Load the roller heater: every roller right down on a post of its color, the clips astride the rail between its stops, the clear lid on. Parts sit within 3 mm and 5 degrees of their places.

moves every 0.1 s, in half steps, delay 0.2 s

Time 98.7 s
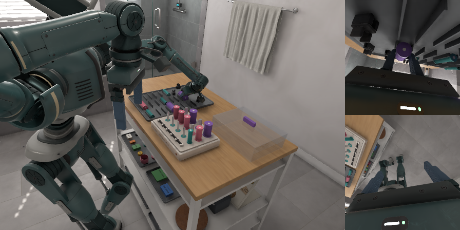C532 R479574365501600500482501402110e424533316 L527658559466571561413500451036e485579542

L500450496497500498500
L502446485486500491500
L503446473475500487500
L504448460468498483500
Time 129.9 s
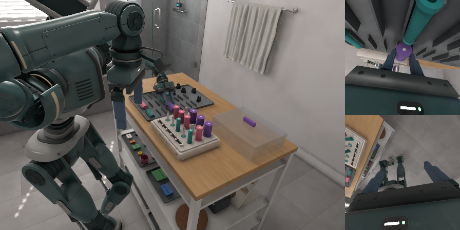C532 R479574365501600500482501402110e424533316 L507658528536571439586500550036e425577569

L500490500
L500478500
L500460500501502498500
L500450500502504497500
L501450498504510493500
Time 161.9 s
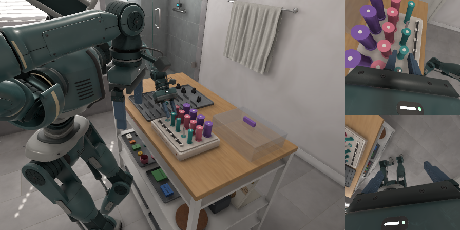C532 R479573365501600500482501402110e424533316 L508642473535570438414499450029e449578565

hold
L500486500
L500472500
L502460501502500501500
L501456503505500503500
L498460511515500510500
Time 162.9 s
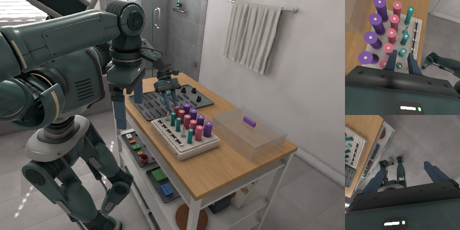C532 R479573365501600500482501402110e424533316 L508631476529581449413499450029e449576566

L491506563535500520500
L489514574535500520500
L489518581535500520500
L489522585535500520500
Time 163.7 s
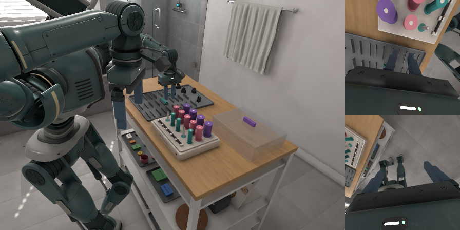C532 R479574365501600500482501402110e424533316 L503636507501600497414499449029e453573564

L488530587537500521500
Re498500499 L487532584537500521500e519496493
L490530576535500520500
L492528566533500519500
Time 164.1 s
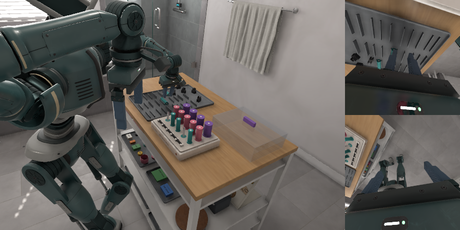C532 R479573365501600500482501402110e424533316 L500644527484595526414499449029e455574563

L491528556535500520500
L493526545535502520500
L495520535533502519500
L497516524528500515500
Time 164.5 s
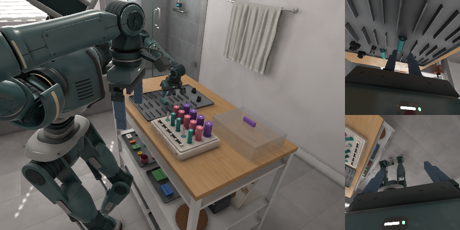C532 R479573365501600500482501402110e424533316 L499649539473584546414500449029e461574561

L499514513521500511500
L500508504510500506500
L499502502503500502500
hold
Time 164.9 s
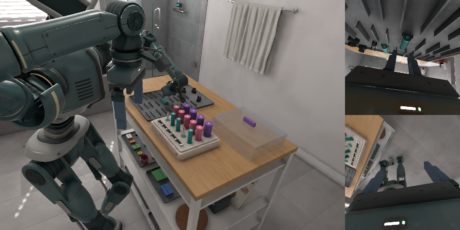C532 R479574365501600500482501402110e424533316 L498653543464571561414500450029e470576555

L500500500
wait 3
L499518497
L500536496500500500496
L499538497
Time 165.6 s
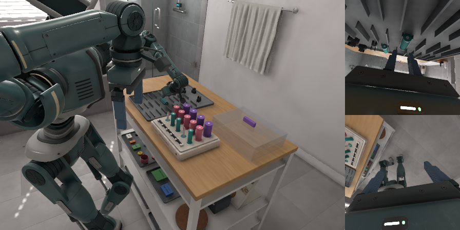C532 R479573365501600500482501402110e424533316 L498653543464571561414500450029e470576555

L499530497
L500522500
L500514500
L500510500
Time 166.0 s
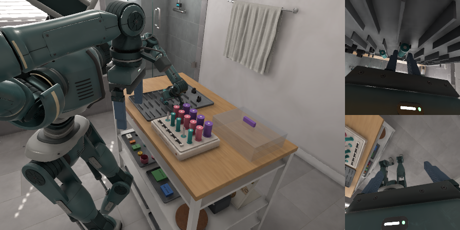C532 R479574365501600500482501402110e424533316 L498660543464571561414500449025e473579553

hold
hold
hold
L499510502498500499475
hold
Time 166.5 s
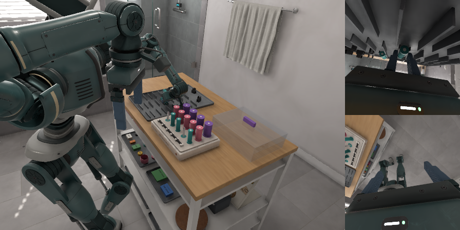C532 R479574365501600501482501402110e424533316 L498660543464570561414500449025e474579552

hold
hold
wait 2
L501500503
L501486503
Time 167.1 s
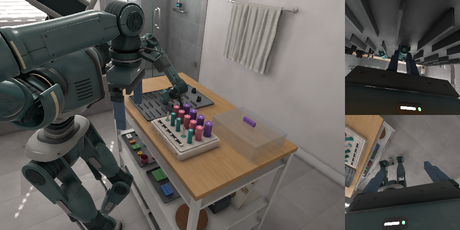C532 R479574365501600501482501402110e424533316 L498660542464570561414500449020e474579552

L500464500497500498500e484480514
L499448497496500495500
L500448493485500490500
L501452487474500486500
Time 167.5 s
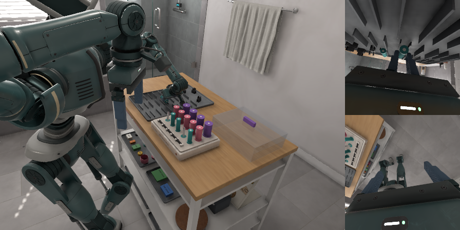C532 R479573365501600500482501402110e424533316 L498654543465572560414500450020e470576555

L499456478470500484500
L499458471467500481500
L502462463465500480500
L502464456465500480500
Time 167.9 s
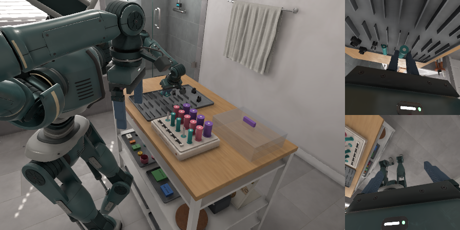C532 R479573365501600500482501402110e424533316 L498645539474585545414500450020e461574561

L500468448467500481500
L499470441467500481500
L501472434465500480500
L502474428465500480500
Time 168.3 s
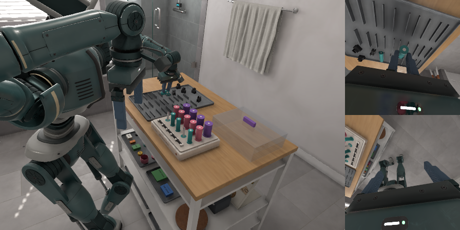C532 R479573365501600500482501402110e424533316 L498637529488597522413500450020e450574565

L502474426465500480500
L500476425465500480500
L501478427465500480500
L501480430465500480500
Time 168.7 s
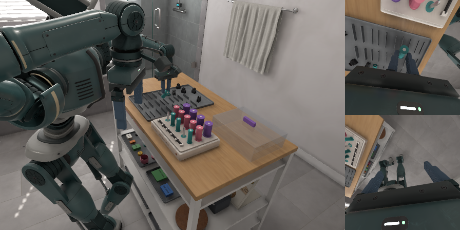C532 R479573365501600500482501402110e424533316 L498631513503600496414500450020e443575567

L502482437465500480500
L502482444463500479500e459516505
L499484452463500479500e450522504
L499486460465500480500e451522502
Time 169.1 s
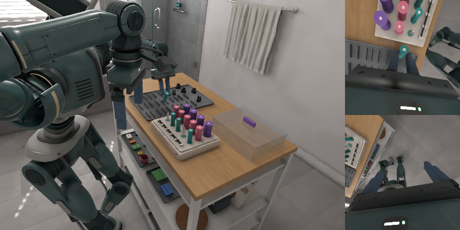C532 R479574365501600500482501402110e424533316 L499626498519593468414500450020e435577569

L501488468465500480500e448520500
L499490476467502481500e444522498
L499492483472502485500e452520498
L501494491481500488500
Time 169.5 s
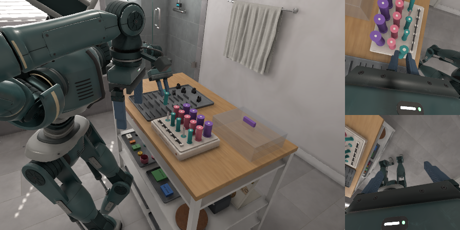C532 R479573365501600500482501402110e424533316 L499624491531578446414500450020e424582569

L500498496490500494500
hold
hold
hold
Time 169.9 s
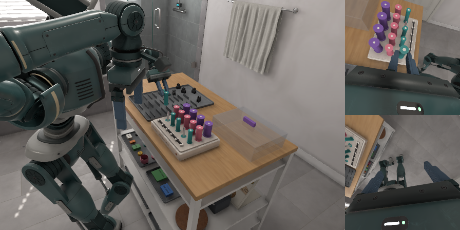C532 R479574365501600500482501402110e424533316 L499623489536571439413500450020e420584569

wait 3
L512510481499498502500
L521520466
L518524471
L507524485
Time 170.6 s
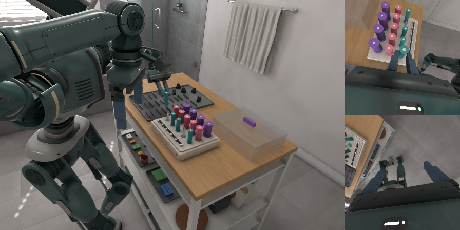C532 R479573365501600500482501402110e424533316 L500623488536571439414500449020e422583569

L500524496
L500528500
L500538500
L498548499
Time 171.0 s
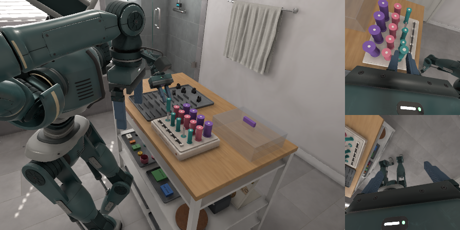C532 R479573365501600500482500402110e424533316 L502629484536571439414499449020e429580569

L498546499
L500540500
L500528500
L500516500e513490501
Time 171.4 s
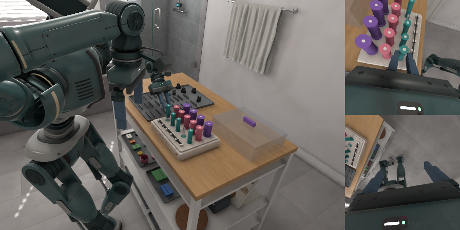C532 R479573365501600500482500402110e424533316 L502638484536571439414499449020e432579569

L500508500
hold
hold
L500502500500502500510
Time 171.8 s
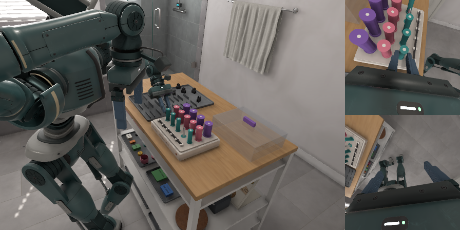C532 R479573365501600500482501402110e424533316 L502642484536570439414500449020e434578569

L500502500500502500509
hold
hold
hold
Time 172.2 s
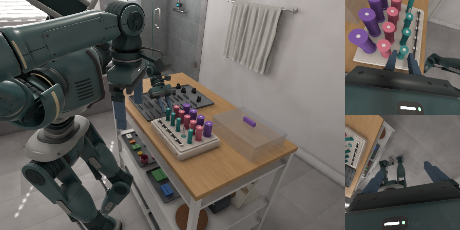C532 R479574365501600500482501402110e424533316 L502642484535570439414500450029e434578569

hold
L500486500
L500472500
L499460502503500502500
L501454506507500504500
L502460515515500510500
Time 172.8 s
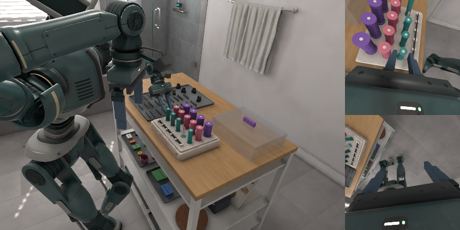C532 R479573365501600500482501402110e424533316 L502639484535571439414499450029e433578569

L501472529524500515500
L500482545532500517500
L501492559533500519500
L500502575535498520500
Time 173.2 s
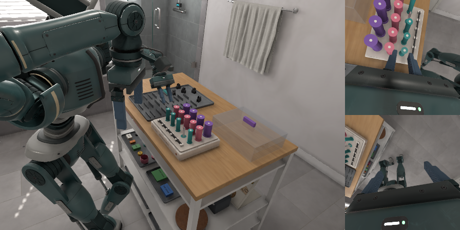C532 R479574365501600500482501402110e424533316 L502631488529581449413499450029e433578569

L500508587535500520500
L498514593535500520500
L499520596535500520500
L498524598537500521500
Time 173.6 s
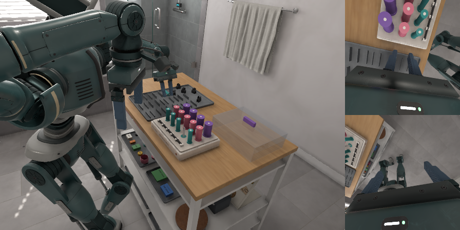C532 R479573365501600500482501402110e424533316 L502631505516594471414500450029e435577569

L498526598537500521500
L499530596535500520500
L499532596535500520500
L498532598535500520500
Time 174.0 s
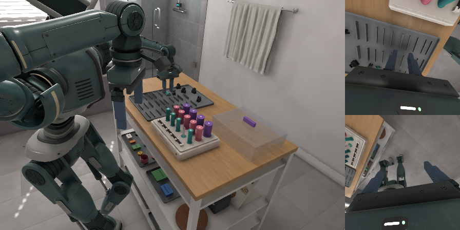C532 R479573365501600500482501402110e424533316 L501636526501600497414500449029e437576568

L499532596535502520500
L499534596537502521500
L499532596537500521500
L499530592535500520500
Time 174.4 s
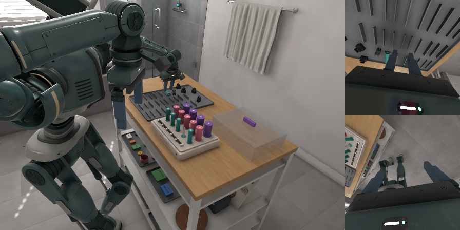C532 R479573365501600500482501402110e424533316 L501643547487597522413500450029e442576568

L499528580535500520500
Re500500500 L499526566535502520500e547502485
L500522549534502517500
L502516534529500514500
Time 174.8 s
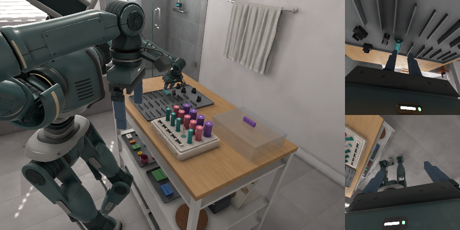C532 R479573365501600500482501402110e424533316 L500651567471582549413499450029e452577565

L499514521521500511500
L499508509
hold
L500500500500500500500
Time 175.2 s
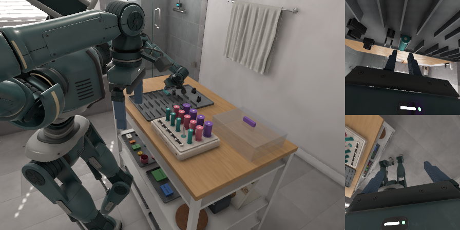C532 R479574365501600500482501402110e424533316 L501654572465571561413500450029e458578562

hold
hold
hold
hold
L501510498
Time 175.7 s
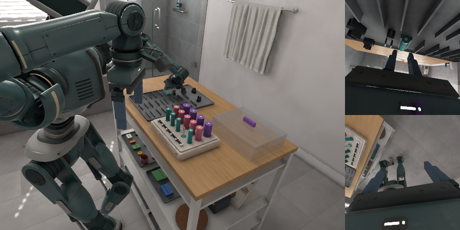C532 R479574365501600500482501402110e424533316 L501654572465571561413500450029e459578562

L502520497500502500496
L501526498
L500524500
L500520500
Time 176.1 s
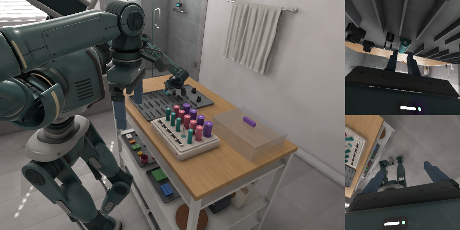C532 R479574365501600500482501402110e424533316 L501657572465571562413500451025e460579561

L500514500
L501508498
hold
hold
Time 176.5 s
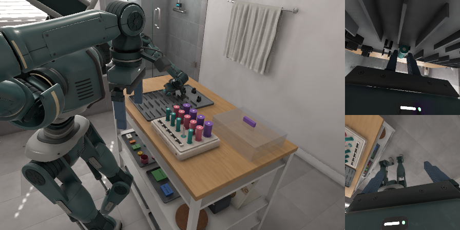C532 R479573365501600500482501402110e424533316 L501660572465571562413500451025e462580560

hold
L499502502499500502475
hold
L500502500500500500500
hold
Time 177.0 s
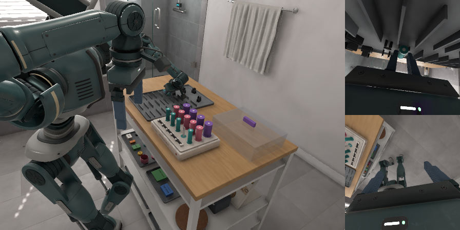C532 R479574365501600500482501402110e424533316 L501660572465571562413500451021e462580560

hold
hold
L500490500
L500476500
L498460499499498497500
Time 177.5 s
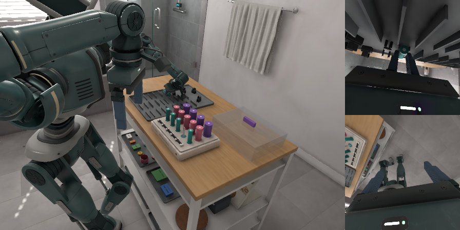C532 R479574365501600500482501402110e424533316 L501660572465571562413500451020e462580560

L499450494498496496500
L502446485496492491500
L504450472493488481500
L504452455490484475500
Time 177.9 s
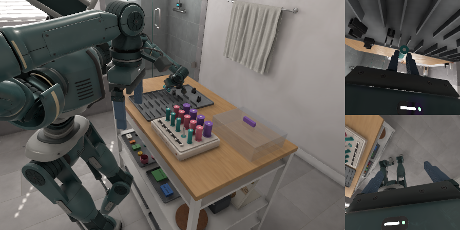C532 R479573365501600500482501402110e424533316 L501651571466572560414501449020e458578562

L506456442488480471500
L507460424487478468500
L510462409487478468500
L510464405486480470500
